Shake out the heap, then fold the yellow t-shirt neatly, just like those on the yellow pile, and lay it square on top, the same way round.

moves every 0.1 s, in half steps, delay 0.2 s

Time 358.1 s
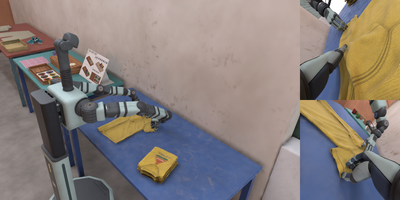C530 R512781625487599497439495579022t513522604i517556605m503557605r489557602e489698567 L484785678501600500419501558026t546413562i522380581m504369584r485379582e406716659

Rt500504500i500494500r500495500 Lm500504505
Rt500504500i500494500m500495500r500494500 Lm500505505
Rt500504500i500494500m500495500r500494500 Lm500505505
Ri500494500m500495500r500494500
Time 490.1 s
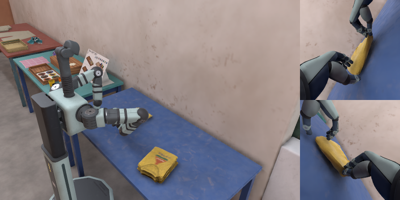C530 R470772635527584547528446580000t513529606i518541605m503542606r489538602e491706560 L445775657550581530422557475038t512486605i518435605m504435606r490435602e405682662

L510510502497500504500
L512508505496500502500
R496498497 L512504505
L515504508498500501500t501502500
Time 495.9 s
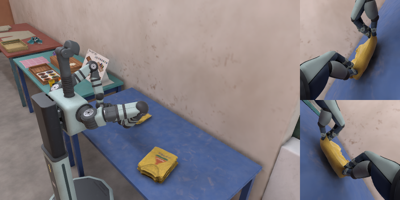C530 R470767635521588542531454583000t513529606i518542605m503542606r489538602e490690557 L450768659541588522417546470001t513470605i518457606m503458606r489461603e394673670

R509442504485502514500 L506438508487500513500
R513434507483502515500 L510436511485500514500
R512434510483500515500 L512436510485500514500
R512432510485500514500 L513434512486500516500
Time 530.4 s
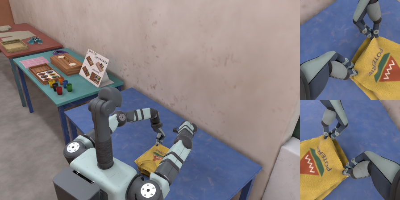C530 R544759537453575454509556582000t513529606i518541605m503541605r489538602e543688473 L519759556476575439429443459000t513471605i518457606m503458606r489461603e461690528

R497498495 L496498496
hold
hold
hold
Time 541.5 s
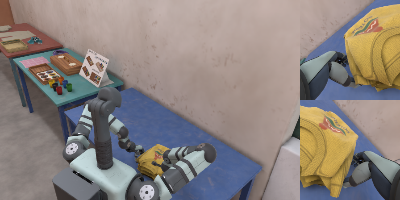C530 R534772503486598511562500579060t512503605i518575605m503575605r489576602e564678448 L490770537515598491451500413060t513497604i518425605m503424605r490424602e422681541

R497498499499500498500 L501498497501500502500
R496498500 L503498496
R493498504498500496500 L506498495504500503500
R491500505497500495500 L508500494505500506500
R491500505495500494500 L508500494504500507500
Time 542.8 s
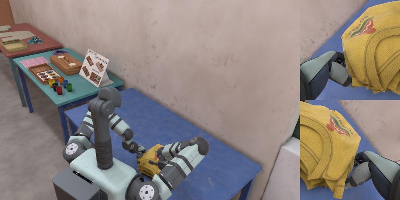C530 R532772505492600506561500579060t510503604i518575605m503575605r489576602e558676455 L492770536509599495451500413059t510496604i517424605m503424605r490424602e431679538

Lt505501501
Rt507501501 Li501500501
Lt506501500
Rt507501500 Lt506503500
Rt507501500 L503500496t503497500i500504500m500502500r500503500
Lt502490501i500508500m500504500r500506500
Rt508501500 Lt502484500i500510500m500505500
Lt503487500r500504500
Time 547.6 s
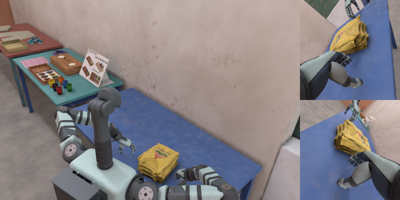C530 R547767484496600501458497591060t513503604i518575605m503575605r489576602e577688401 L468765543502600496400502504060t512497604i517425605m503424605r490424602e381688534

R506494481500468496500 L482494500505532502500
R505494484498474496500 L485496501504526503500
R503494487499478498500 L488496499501522502500
R502496490501482497500 L491496500500518500500
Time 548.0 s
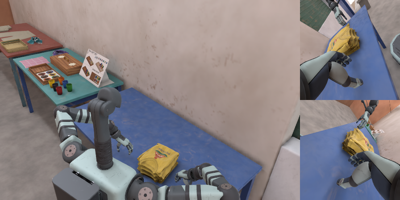C530 R549766480498600500436499577060t513503604i518575605m503575605r489576602e576687400 L464764544501600499404501529060t512497604i517425605m503424605r490424602e381687534

R503498492501488497500 L493496499500512500500
R502498495499494498500 L495498498503506501500
hold
L499500498500500500500
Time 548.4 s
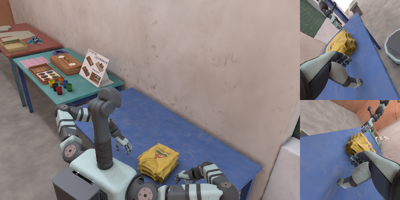C530 R550765478500600500428500569060t513503604i518575605m503575605r489576602e576686401 L463763544500600500408500540060t512497604i517425605m503424605r490424602e383685534

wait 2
Lt501500500
Lt514493501i501492499m500497501r500499500
Lt537473495i502480495m500486501r499492500
L497498499t546452481i503469488m500467495r498479497
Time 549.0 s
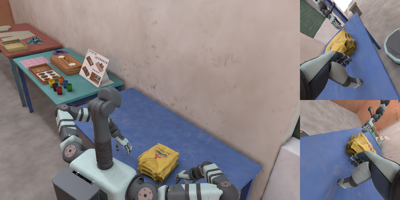C530 R550765478500600500427500569060t513503604i518575605m503575605r489576602e576685401 L462764544500600500408500540060t513497604i517424605m503424605r490424602e383685534

Lt530438467i504469483m500460487r497463486
Lt498440462i503477483m501469485r497468484
Lt486461474i502487489m501484489r498483489
Lt487482488i501494494m500491492r499492493
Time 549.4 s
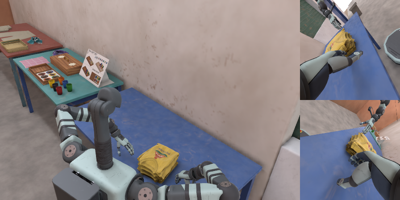C530 R550765478500600500427500569060t513503604i518575605m503575605r489576602e576685401 L462763544500600500408500540041t564441581i521389591m503386598r487394595e383685534

Lt493494496i500497497m500494494r499494494
Lt496498500m500496496
Rt513507501i500508499m500504501r500501500 Lt497499500m500498498
Rt537527496i502521494m500514501r500509499 Li500499498
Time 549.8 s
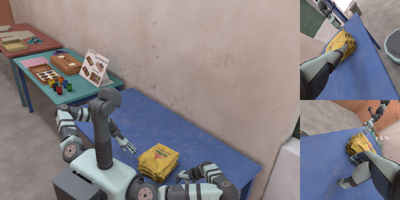C530 R550765478500600500427500569060t513503604i518575605m503575605r489576602e576685401 L462763544500600500408500540025t549413562i522379582m504373587r485380583e383685534

Rt546549482i503534485m500533495r498521496
Rt531562466i504530483m500540487r497537486
Rt499559463i503519487m501531485r497532485 Li500499499
Rt487537475m501516489r498518488
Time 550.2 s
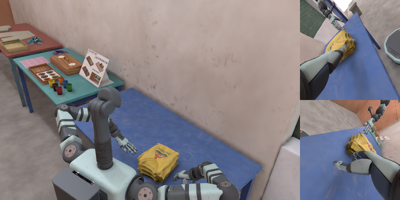C530 R550765478500600500427500569052t558537595i520603596m503601604r488592600e576685401 L462763544500600500408500540024t546413562i522380582m504371586r485379582e383685534

Rt486518488i501507493m500509492r499507493
Rt493507495m500507494r499505494 Li500499498
Rt495504498
R496500497501500502500t497502500 L503500496
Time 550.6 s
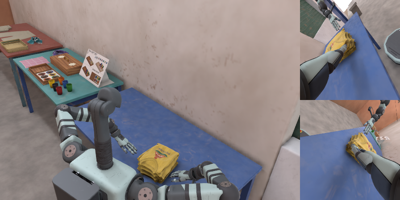C530 R550765478500600500427500569025t550585563i523618584m504626589r486618585e576685401 L462763544500600500408500540025t547413562i522379581m504371586r485379582e383685534

R494502501504500503500m500501499 L504500496499500498500i500499499
R490506503504500504500m500500499 L510500493497500495500
R488508504505500506500 L513500491495500491500
R486510507509500509500 L516504487495500487500i501498498
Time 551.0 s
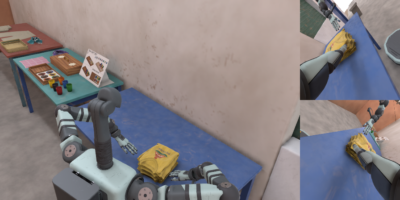C530 R549766479499600502427498569025t547587563i523620582m504629586r485621582e576686401 L463764543501600499408501540024t547413562i522380582m504371586r485379582e383685534

R484512508510500511500 L518506487495500485500
R484516508510500511500 L518508487495500487500
R484518508509500509500m500500501 L514512488495500489500i500499499
R486518507509500509500 L512516489495500489500
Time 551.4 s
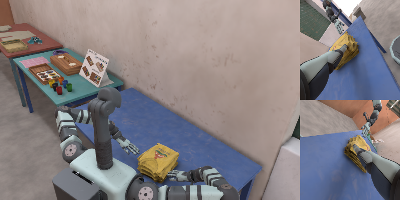C530 R546768480492599507428489568025t546587563i523620582m504629585r485621582e577689401 L467765541510599496409511540025t547413562i523379581m504371586r485379582e382688534

R487516506508500507500 L512518492496500488500
R489514505504500504500m500500499 L507520492
R489510505m500501498 L505520493499500498500
R489508505m500500499 L505518493
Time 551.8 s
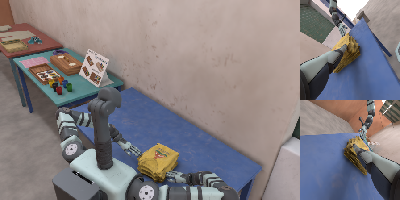C530 R543772483486598513429481568025t546587563i523620582m504629586r485621582e577692402 L471768539518598492410519539025t547413562i523378580m504371586r485379582e383692535

R491506505 L505516493
R490506503m500499501 L506512495
R488504504 L508510494
R489502505 L509506491
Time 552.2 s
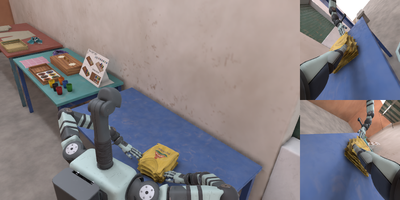C530 R541774484485598513429480567025t546587563i523620582m504629585r485621582e578693405 L472772538518598492410520539025t547413562i523378580m504371586r485379582e385693537

R491500505 L507504492
R492500502 L505502493
R494500501m500500501
L501502497
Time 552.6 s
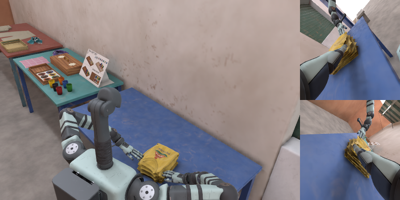C530 R539775485485598514429480567025t546587563i523620582m503629585r485621582e578693407 L474773537519598492410520539026t547413562i523378580m503370584r485378582e387694537

Li500501500m501502502
Lm501502503
Li500502501
Li500502502
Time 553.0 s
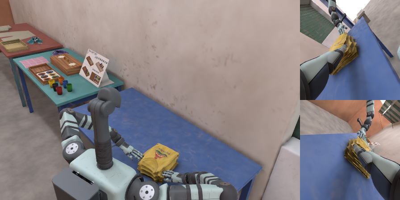C530 R538775485485598514429480567025t546587563i523620582m503630585r485621582e578693407 L474774537519598492410521539026t547413562i523378580m503370584r485378582e387694538

Lm500503503
Li500502502
Lm500503503
Rm501499501 Li499502502
Li499502503m501503504
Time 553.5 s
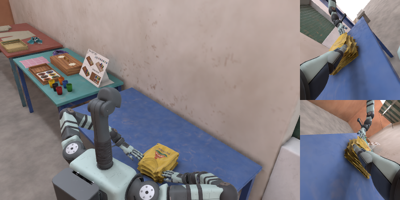C530 R539775485485598514429480567025t546587563i523620582m503630585r485621582e578693407 L474773537519598492410521539025t547413562i523380581m503370585r485378582e387694538

Rm501498501
R497500499m501497502 L499502498
L503502496501500502500i500501502
R495502503503500501500 L505502493m501504503
R491502505m500497503 L507504492500500500500i500501501e506510504
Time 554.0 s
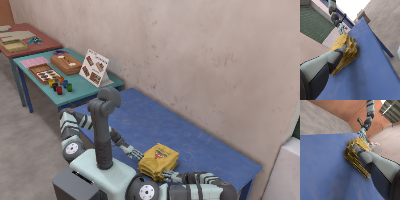C530 R538775486485598514429480567025t546587563i523620582m504629585r485621582e578693407 L475773537519598492410521539025t547413562i522380582m504371586r485378582e387694538

R491502505501498502500 L509504491
R489502505501498502500m500497503 L509504491498500501500
R489502505501500502500m501497504 L511502490m501503503
R489502505501500502500 L511502490500500500500m500501503
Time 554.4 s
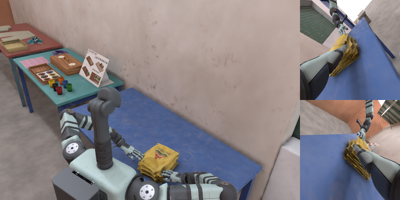C530 R537775487484597515429478567024t546587563i523620582m503628586r485621582e578693408 L476773535521597491411523539024t547413562i522380582m504372586r485378582e387695538

R489502505503500501500m501498503 L511502490i501500500
R490504503m501500501 L509502491500502500500
R492502502500500500500m500500501 L507502492i500499499m500501501
R494502501 L504502496500500500500m501500500
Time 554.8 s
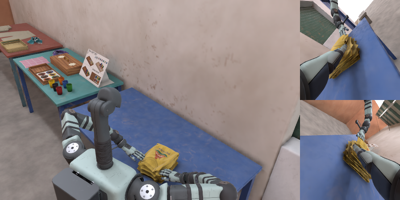C530 R535775488482597517429475566024t546587563i523620582m504628587r485621582e578694410 L479774534522597490411524539024t547413562i522380582m504371587r485378582e389696539

R496500502
hold
Rm500499501 Lm500500499
R499500498 Lm500499498
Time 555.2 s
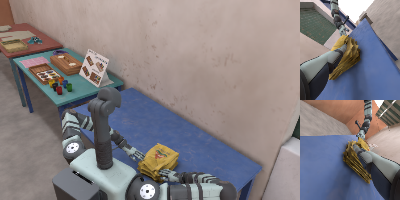C530 R534775489482597517430475566025t546587563i523620582m504629586r485621582e578694410 L480774533523597490411525539025t547413562i522379581m504371586r485378582e389696539

Rm500499501 Lm500499498
Lm500500498
Lm501500498
Lm501500498
R499498498 L499498498m501499497
R499496498 Lm500498495
R499494498m500498501 L499496498m500497494
R499494498 L499492498m500497493
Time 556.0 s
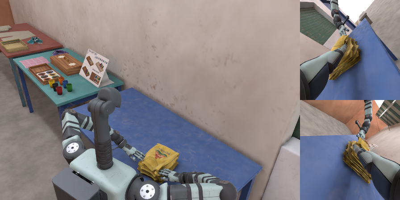C530 R534775489482597517429475566025t546587563i523620582m504629586r485621582e578694410 L480774533523597490411525539025t547413562i522379581m504371586r485378582e389696539

R499494498m500500499 L499492498m500500501
R501494497m500502499 L499492498m500502504
R501494497m500501500
R499496498m500501500 L499496498
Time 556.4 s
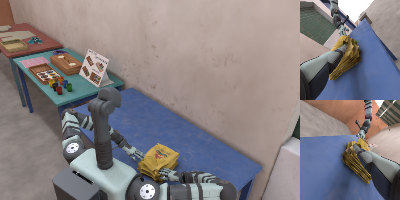C530 R534774489482597517429475566024t546587563i523620582m504628586r485621582e578694410 L479773533522597490411524539026t547413562i522379581m504369582r485378582e389695539

hold
hold
R500498500m500500499
Rm500499500
hold
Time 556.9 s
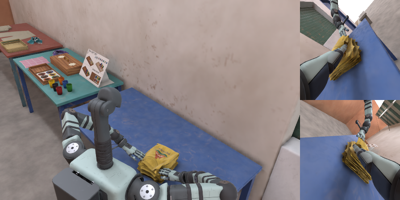C530 R534774489482597517429475566025t546587563i523620582m504629586r485621582e578693410 L480772533522597490411524539025t547413562i522379581m504371585r485378582e389695539

hold
Rm500501500 L498498501
R499498498
R500496496 L496496500
R504494494m500500499 L494494501
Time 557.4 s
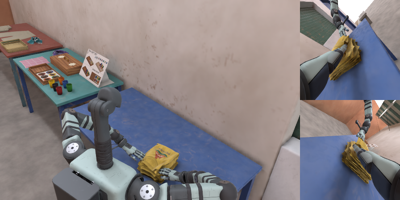C530 R534774489482597517429475566025t546587563i523620582m504629585r485621582e578693410 L479772533522597490411524539025t547413562i522379581m504371585r485378582e389695539

R505494493m500501498 L490492503
R509494491 L487492506
R512494489m500501498 L484492508
R515492490499500498500 L482492509501500502500
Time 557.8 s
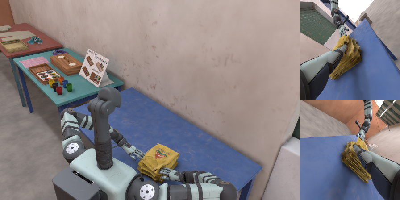C530 R535773488482597517429475566024t546587563i523620582m504628587r485621582e578693408 L478771534522597490411524539025t547413562i522379581m504371585r485378582e388695538

R518492487496500497500 L479490513503500505500
R521492483496500496500 L476490514503500505500
R522490482495500494500e498498483 L474490515503500505500
R522488482495500494500 L473488514504500507500
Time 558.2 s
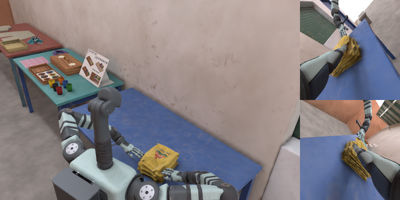C530 R538771486483597516429477567024t546587563i523620582m504627588r485621582e578692405 L475769537521597491411523539025t547413562i522379581m504371585r485378582e385693537

R521486485495500494500 L475486513505500509500
R521486485492500493500 L478486513505500511500
R518486487492500493500 L479486513505500509500
R514486488495500494500 L482486509504500507500
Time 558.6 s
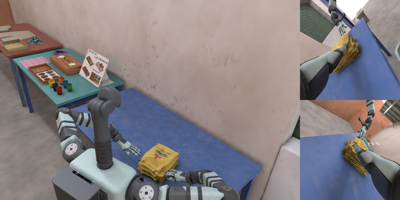C530 R543769482487598512428482567024t546587563i523620582m504627588r485621582e577691401 L469767540516599493410517539025t547413562i522379581m504371585r485378582e382691535

R509490491496500496500 L487490506501500506500
R505494493 L492492502500500504500
R503496496499500498500
hold
